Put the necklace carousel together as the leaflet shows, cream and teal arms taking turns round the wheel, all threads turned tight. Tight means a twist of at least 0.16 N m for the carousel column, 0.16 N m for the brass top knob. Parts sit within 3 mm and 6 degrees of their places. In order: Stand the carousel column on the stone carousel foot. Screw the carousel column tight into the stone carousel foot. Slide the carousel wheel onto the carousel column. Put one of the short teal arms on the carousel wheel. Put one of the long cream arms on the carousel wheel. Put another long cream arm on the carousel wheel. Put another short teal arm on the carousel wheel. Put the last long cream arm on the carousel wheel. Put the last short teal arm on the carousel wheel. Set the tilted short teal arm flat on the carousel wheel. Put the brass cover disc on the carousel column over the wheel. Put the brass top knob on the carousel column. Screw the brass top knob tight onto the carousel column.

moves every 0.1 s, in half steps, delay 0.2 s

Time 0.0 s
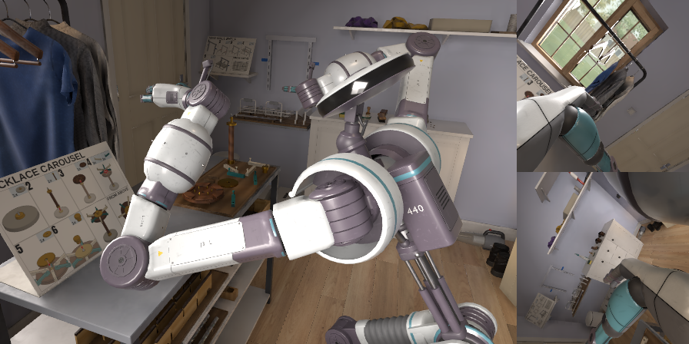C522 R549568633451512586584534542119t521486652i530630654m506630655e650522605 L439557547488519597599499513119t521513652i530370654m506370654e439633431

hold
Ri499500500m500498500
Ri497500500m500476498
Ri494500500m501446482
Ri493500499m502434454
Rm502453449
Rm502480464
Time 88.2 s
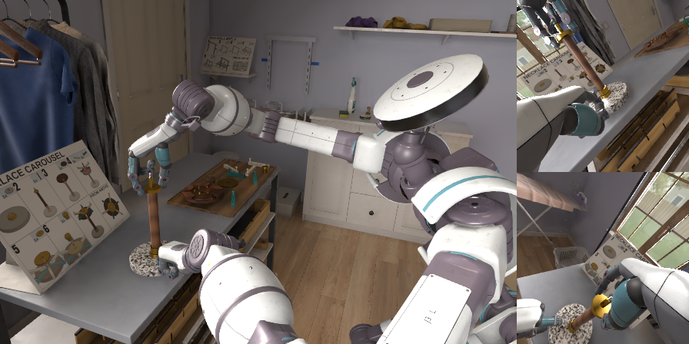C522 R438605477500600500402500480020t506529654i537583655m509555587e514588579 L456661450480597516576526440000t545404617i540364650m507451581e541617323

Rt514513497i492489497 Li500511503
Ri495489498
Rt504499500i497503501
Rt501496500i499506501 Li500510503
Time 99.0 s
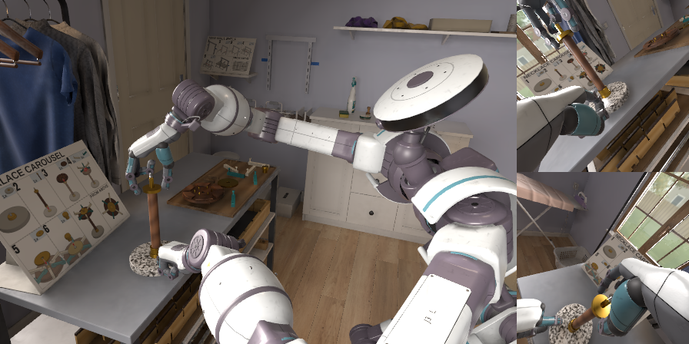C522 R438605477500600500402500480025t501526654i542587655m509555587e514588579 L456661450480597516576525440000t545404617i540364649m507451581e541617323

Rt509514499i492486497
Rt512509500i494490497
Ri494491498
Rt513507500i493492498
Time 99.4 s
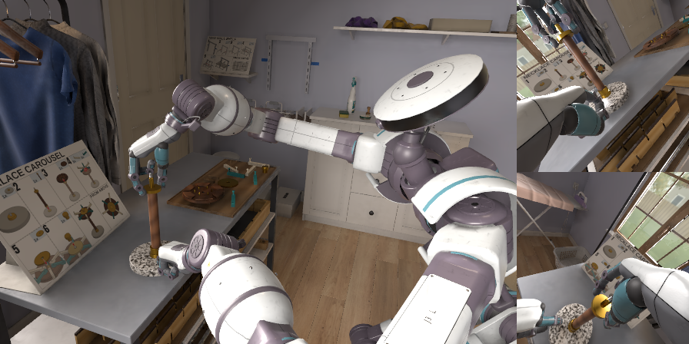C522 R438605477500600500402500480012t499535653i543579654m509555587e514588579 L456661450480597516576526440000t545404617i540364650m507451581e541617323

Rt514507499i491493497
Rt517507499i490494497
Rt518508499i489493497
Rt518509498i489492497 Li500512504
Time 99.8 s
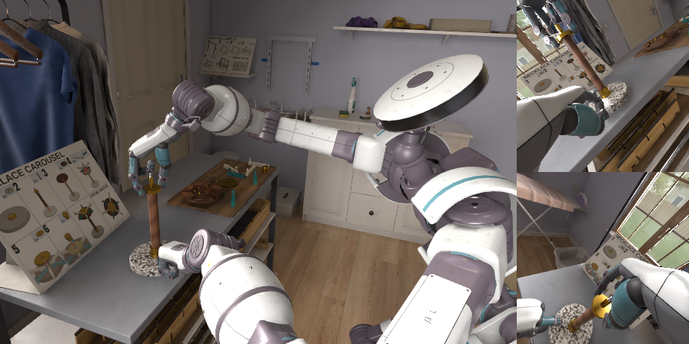C522 R438605477500600500402500479017t502532653i539582655m509555587e514588580 L456661450480597516576526440000t545404617i540364650m507451581e541617323

Rt518510498i490491497
Rt517512498i493489497
Rt511512498i497490498
Rt509505500i499497500
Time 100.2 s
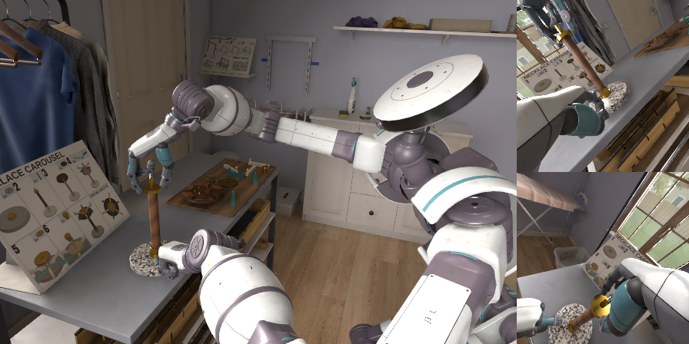C522 R438606477500600500402500479024t512526652i525586654m509555587e514588580 L456661450480597516576526440000t545404617i540365650m507451581e541617323

Rt506496500i499505500 Li500510503
Rt506494500i499507500
Rt504496500
hold
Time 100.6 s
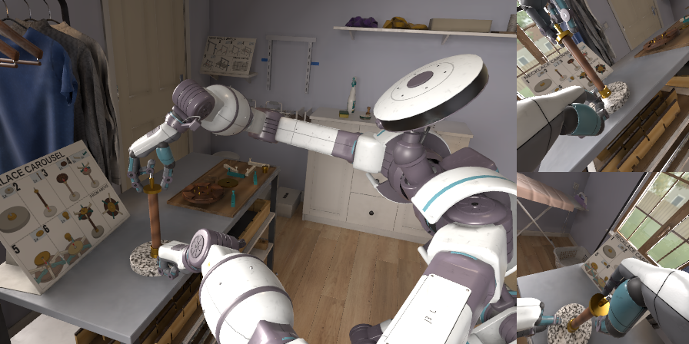C522 R438605477500600500402500480029t519523653i522589654m509555587e514588579 L456661450480597517576526440000t545404617i540364650m507451581e541617323

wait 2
Rm500500501
Rt500501500i499501500m500500503
Li499510504
Ri500501500m500500504
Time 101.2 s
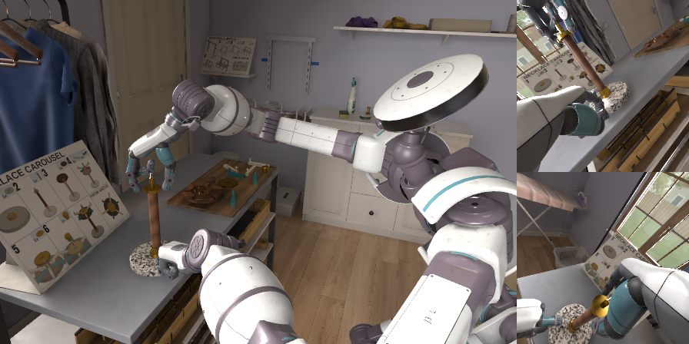C522 R438605477500600500402500480033t521520653i522593654m509555588e514588579 L456661450480597516576526440000t545404617i540364650m507451581e541617323

R498504500
R500506500t500501500i500499500m500499503 Li500510503
Rt500505500i500495500m500499501 Li500509503
Rt500508500i501492500
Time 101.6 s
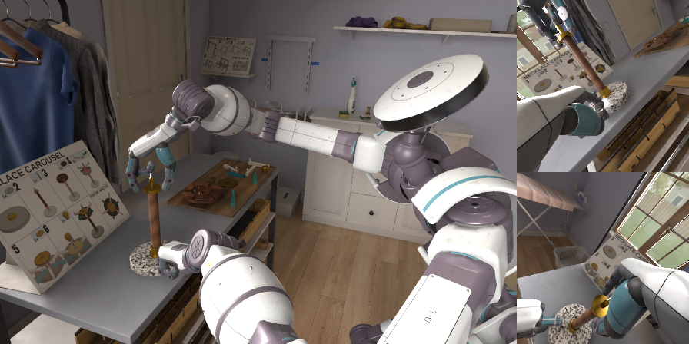C522 R438605477500600500402500480033t521521653i522594654m509555592e514588579 L456661450480597516576526440000t545404617i540364650m507451581e541617323

Rt500509500i500496500 Li500510503
Rt500499500i499500500
R496504501t501507499i501492499m500500498
Rt502517496i503482496m500499496
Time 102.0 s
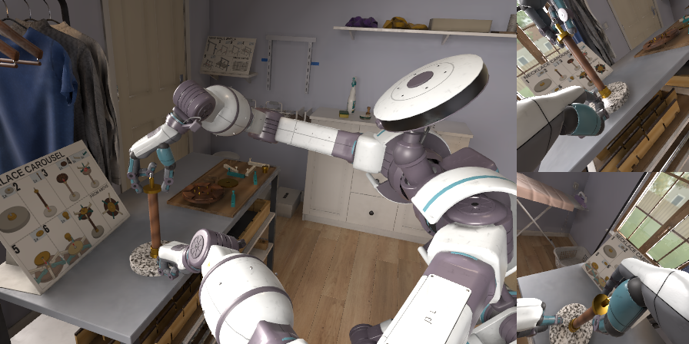C522 R438606477500600500402500480027t521525653i522590655m509554592e514588580 L456661450480597516576526440000t545404617i540364650m507451581e541617323

Rt502526494i504475494
Rm500500496
Rt502526494i504475494m500500496
Rm500500496
Rm500500496
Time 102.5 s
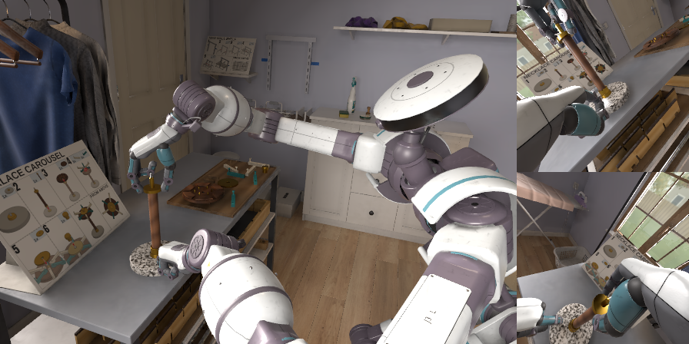C522 R438606477500600500402500480024t522526653i523588654m509554587e514588580 L456661450480597516576526440000t545404617i540364650m507451581e541617323

hold
Rm500500496
hold
Rm500500497 Li499510503
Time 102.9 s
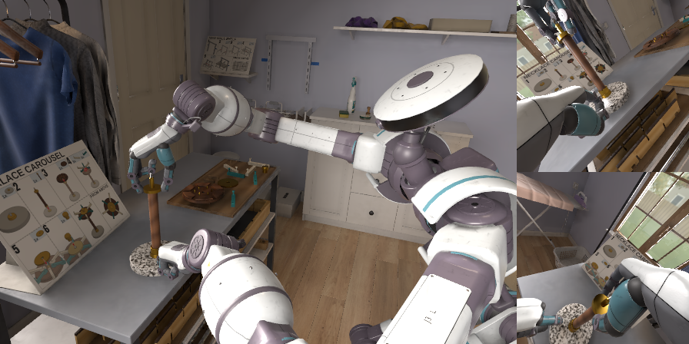C522 R438606477500600500402500480024t522526653i523588655m509554583e514588580 L456661450480597516576526440000t545404617i540364650m507451581e541617323

R498502498500510500500m500501498
R498502498500522500500
R498504498500530498500i502475493m500502498
R496504501500530498500
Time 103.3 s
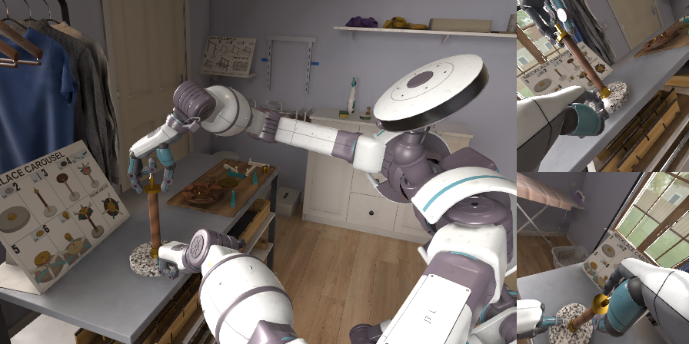C522 R438606477500600500401500487025t520526653i524588655m509555580e514588578 L456661450480597516576525440000t545404617i540364649m507451581e541617323

R496502501500520500500t506526494
Rt509526494
Li500511504
hold
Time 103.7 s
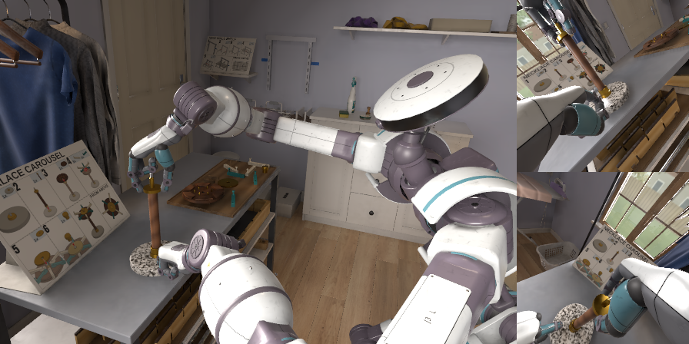C522 R438606476500600500400500501025t517527653i522588654m509556578e512587576 L456661450480597516576525440000t545404617i540364649m507451581e541617323

hold
Rt506515497i502487497
Rt500501500i500499500
Rt500499500i500501500
hold
Rt501500500
Rt501499500i500501500
Rt500496500i499504500
Rt503492500i499509500m500499506
Rt503492500i499509500m500499507 Li499511504
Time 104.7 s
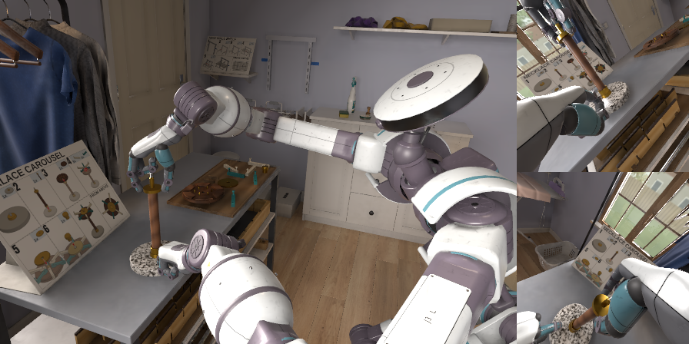C522 R438606477500600500400500501029t517524653i522591655m509556578e512587576 L456661450480597516576525440000t545404617i540364649m507451581e541617323

Rt503495500m500499506
Rt502498500m500497508
Rm500498508
Rm500499508
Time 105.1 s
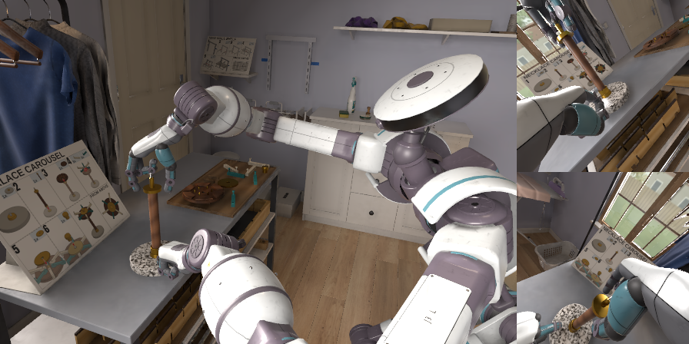C522 R438605477500600500400500501041t520516653i521600655m509555585e512587576 L456661450480597516576526440000t545404617i540364650m507451581e541617323

Rm500502507
Rm500503506
hold
R498494500
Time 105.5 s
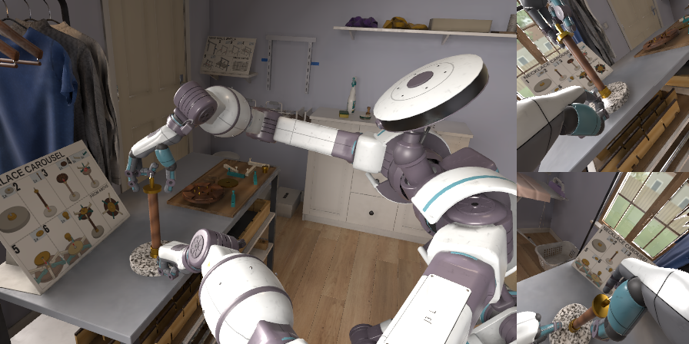C522 R438606477500600500400500501041t521515653i521600655m509554595e512587576 L456661450480597516576526440000t545404617i540364650m507451581e541617323

R498472500e499476494
R498450502m500499497e501464496
R498434511500502500500m500499496
R503448530500504498500m500499496 L498512498i500511503
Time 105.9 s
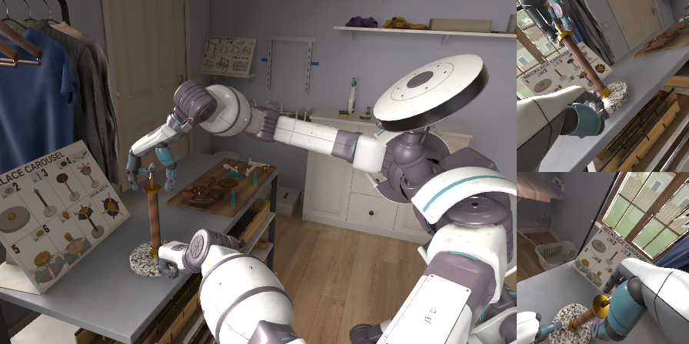C522 R438602477500600500400500501042t521515653i521600655m509556598e512583576 L456661450480597517576526440000t545404617i540364650m507451581e541616323

R506480562500506500500 L493490495
R511518589500508500500 L479462485493502495500
R516540603500510500500e546526577 L460436470496504499500
R519548602500512498500e552526580 L444418457500506500500i500497499
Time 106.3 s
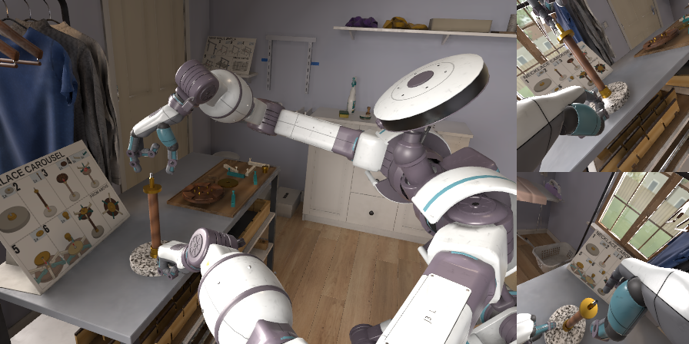C522 R439594485500600500400500504041t521515653i521600655m509555593e516582582 L456659449482597515576524440000t545404617i541370651m507451581e540614323

R519550600500510500500e556528578 L436412448500506502500i500491498
R517552601500510500500e559530575 L434412446503506504500i500491497
R518554604500510498500 L434414448503506504500i500494498
R518554604500510498500 L435414450503506504500
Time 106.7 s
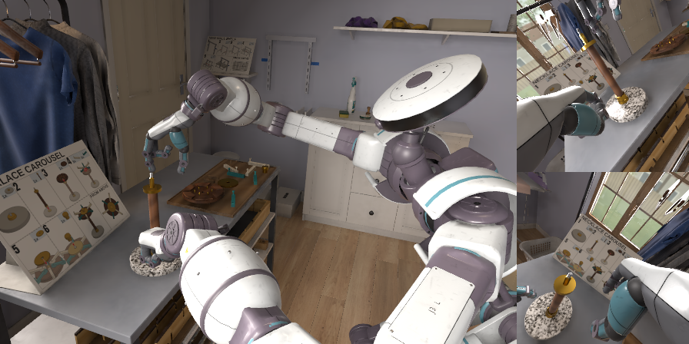C522 R443604505499600500401499511041t521515653i521600655m509554593e528588599 L444643441481597516573524437000t545404617i540368651m507451581e540606322

R519552602500510500500 L437414450503506506500
R519552600500512500500e569522561 L436414448505504505500e487472508
R519550600500512500500e573516559 L434414446505504505500e487472508
R517552603502510498500e574516554 L436416448503506504500e478474516
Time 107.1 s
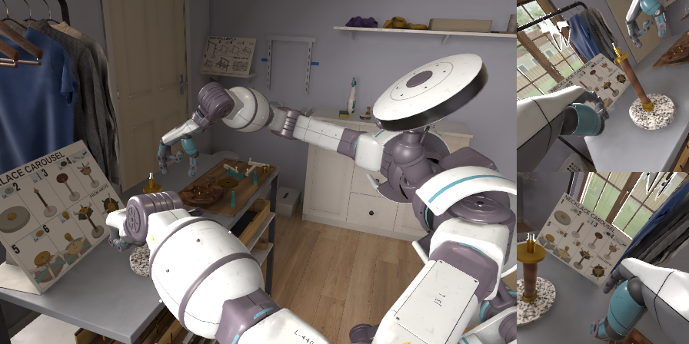C522 R447614526499600499402500519041t521515653i521600655m509554593e542594612 L431626431479596519570528434000t545404617i540364650m507451581e538600323

R517552603502510498500e575518550 L439420452503506504500e477478518
R517554603500510500500e577516548 L447430460503504504500
R517552603500510500500e579514545 L458448469503502504500
R519552602500510500500e576512540 L476468480
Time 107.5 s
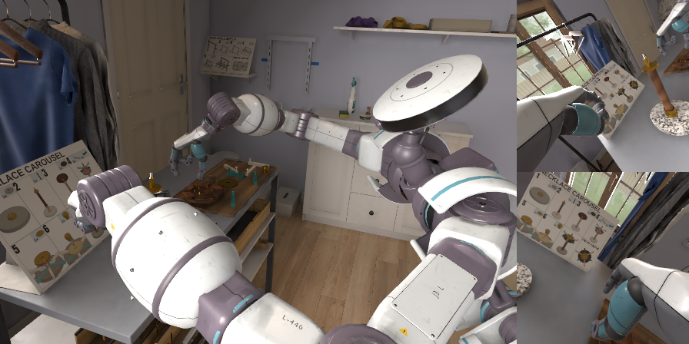C522 R451625547500600500403500526041t521515653i521600655m509554593e557597623 L418609421478595523566532432000t545404617i540364650m507451581e534595326

R517550601500510500500e575508536 L490486491
R516552597500510500500
R514552585500510500500 L500500500
R513556563500508500500
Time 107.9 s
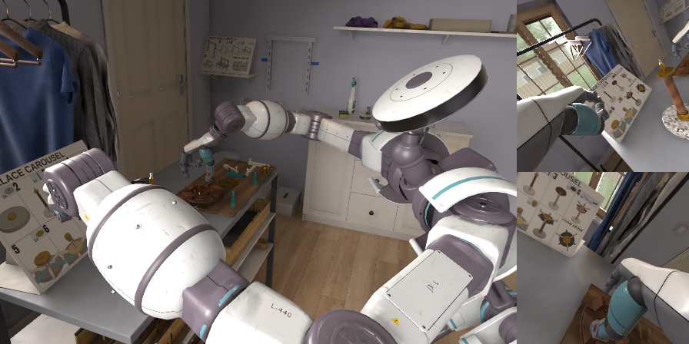C522 R455635568500600500405500533041t521515653i521600655m509554593e573599630 L413603417477594524565533432000t545404617i540364650m507451581e533594328

R506550534
R502538512
hold
R500504500 L500500500
